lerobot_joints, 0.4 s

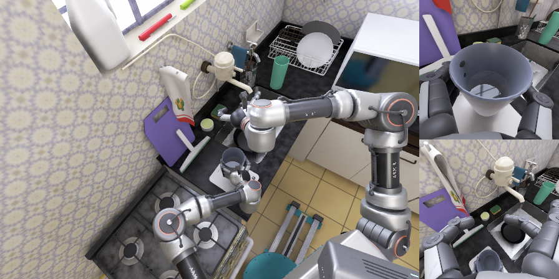R joints 138 24 -108 95 -112 80 -7, 659 -135 464, 88 -22 -42, -24 -97 1, 50, tips 0 -35 130, 23 103 129, 0 33 132, -23 102 129. L joints 95 6 -105 109 -164 79 13, 601 -96 140, 90 -31 -31, -32 -95 0, 92, tips 0 58 145, 23 -51 147, 0 -51 146, -23 -52 147. Torso joints 717. Base. Camera 237 170 1070, 49 -22 -84, -53 -84 -9
{"right_j1.pos": 137.7, "right_j2.pos": 24.3, "right_j3.pos": -107.6, "right_j4.pos": 94.6, "right_j5.pos": -111.6, "right_j6.pos": 79.9, "right_j7.pos": -7.1, "right_grip.pos": 40, "right_thumb_x.pos": 0.0, "right_thumb_y.pos": -34.7, "right_thumb_z.pos": 130.2, "right_index_x.pos": 23.0, "right_index_y.pos": 102.6, "right_index_z.pos": 128.9, "right_middle_x.pos": 0.0, "right_middle_y.pos": 33.0, "right_middle_z.pos": 132.1, "right_ring_x.pos": -23.0, "right_ring_y.pos": 102.0, "right_ring_z.pos": 129.4, "left_j1.pos": 95.3, "left_j2.pos": 6.3, "left_j3.pos": -105.2, "left_j4.pos": 109.4, "left_j5.pos": -163.7, "left_j6.pos": 79.3, "left_j7.pos": 13.0, "left_grip.pos": 73, "left_thumb_x.pos": 0.0, "left_thumb_y.pos": 57.8, "left_thumb_z.pos": 145.3, "left_index_x.pos": 23.0, "left_index_y.pos": -51.0, "left_index_z.pos": 146.6, "left_middle_x.pos": 0.0, "left_middle_y.pos": -51.5, "left_middle_z.pos": 146.4, "left_ring_x.pos": -23.0, "left_ring_y.pos": -51.6, "left_ring_z.pos": 146.7, "t1.pos": 716.6, "forward.pos": 0.0, "left.pos": 0.0, "turn_left.pos": 0.0}

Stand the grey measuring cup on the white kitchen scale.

{"right_j1.pos": 137.7, "right_j2.pos": 24.9, "right_j3.pos": -107.7, "right_j4.pos": 94.9, "right_j5.pos": -111.6, "right_j6.pos": 79.6, "right_j7.pos": -7.2, "right_grip.pos": 40, "right_thumb_x.pos": 0.0, "right_thumb_y.pos": -34.5, "right_thumb_z.pos": 130.2, "right_index_x.pos": 23.0, "right_index_y.pos": 102.2, "right_index_z.pos": 129.6, "right_middle_x.pos": 0.0, "right_middle_y.pos": 32.6, "right_middle_z.pos": 132.3, "right_ring_x.pos": -23.0, "right_ring_y.pos": 102.3, "right_ring_z.pos": 129.2, "left_j1.pos": 95.3, "left_j2.pos": 5.9, "left_j3.pos": -105.1, "left_j4.pos": 108.9, "left_j5.pos": -163.5, "left_j6.pos": 79.2, "left_j7.pos": 12.8, "left_grip.pos": 61, "left_thumb_x.pos": 0.0, "left_thumb_y.pos": 40.9, "left_thumb_z.pos": 146.2, "left_index_x.pos": 23.0, "left_index_y.pos": -42.7, "left_index_z.pos": 147.5, "left_middle_x.pos": 0.0, "left_middle_y.pos": -44.3, "left_middle_z.pos": 146.6, "left_ring_x.pos": -23.0, "left_ring_y.pos": -44.4, "left_ring_z.pos": 146.8, "t1.pos": 716.7, "forward.pos": -13.4, "left.pos": 33.6, "turn_left.pos": 0.0}
